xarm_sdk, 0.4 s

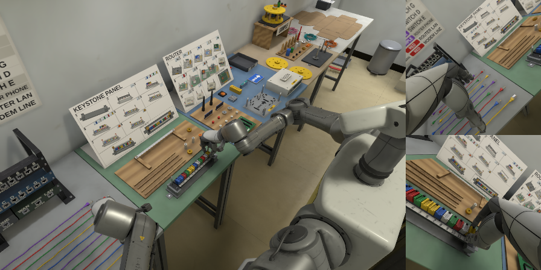R 596 -113 61, 1 0 -100, 100 -1 1, 6, tips 16 34 134, 17 64 135, 7 48 68, -11 46 60. L 561 397 192, 0 0 -100, -98 21 0, 104, tips 9 10 133, 25 -112 135, 6 -113 135, -11 -113 131. Base. Camera 122 562 995, 43 -57 -71, -77 -64 5
right.set_servo_cartesian([596.1, -112.9, 61.2, 179.3, 0.1, 89.5])
right.set_gripper_position(50)
right.move_thumb(15.9, 34.0, 133.7)
right.move_index(16.9, 64.2, 135.1)
right.move_middle(6.9, 48.4, 67.9)
right.move_ring(-10.6, 46.3, 60.0)
left.set_servo_cartesian([561.2, 397.4, 192.0, 179.8, -0.2, -101.8])
left.set_gripper_position(850)
left.move_thumb(8.8, 10.0, 133.1)
left.move_index(24.9, -112.4, 134.9)
left.move_middle(6.5, -112.6, 135.3)
left.move_ring(-11.4, -113.2, 131.3)
base.move(0.0, 0.0, 0.0)

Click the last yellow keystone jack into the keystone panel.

right.set_servo_cartesian([596.8, -113.1, 47.4, 179.5, 0.2, 89.4])
right.set_gripper_position(0)
right.move_thumb(18.8, 65.8, 120.8)
right.move_index(22.8, 32.5, 120.1)
right.move_middle(6.9, 47.9, 68.2)
right.move_ring(-10.6, 46.1, 60.3)
left.set_servo_cartesian([561.9, 397.3, 191.5, 179.7, -0.1, -101.8])
left.move_thumb(8.8, 9.9, 133.1)
left.move_index(24.9, -112.5, 134.8)
base.move(0.1, 0.1, 0.0)
